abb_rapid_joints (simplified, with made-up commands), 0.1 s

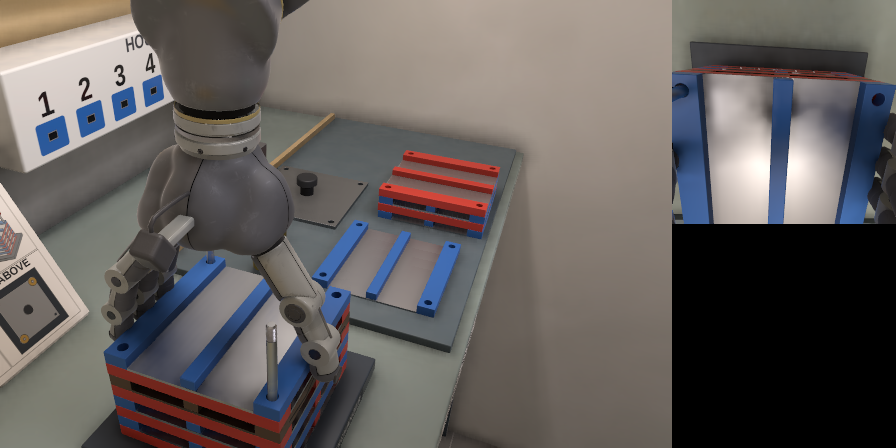R joints 2 35 39 100 -44 61 17, 563 256 120, 4 1 -100, 97 25 4, 152, tips 0 -95 174, 30 84 179, 0 84 179, -30 84 178. Torso joints 764. Base. Camera 270 530 462, 47 -72 -51, -82 -57 4
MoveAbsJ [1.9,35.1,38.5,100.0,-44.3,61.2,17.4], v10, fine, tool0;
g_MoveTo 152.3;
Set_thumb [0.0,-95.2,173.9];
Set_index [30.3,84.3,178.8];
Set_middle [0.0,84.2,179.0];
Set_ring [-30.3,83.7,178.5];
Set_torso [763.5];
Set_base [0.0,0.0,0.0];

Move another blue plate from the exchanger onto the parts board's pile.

MoveAbsJ [1.9,34.9,38.7,99.0,-44.1,63.4,16.1], v40, fine, tool0;
g_MoveTo 140.5;
Set_thumb [0.0,-57.4,184.3];
Set_index [30.3,58.5,181.8];
Set_middle [0.0,58.7,182.0];
Set_ring [-30.3,56.2,181.5];
Set_base [0.1,0.0,0.0];
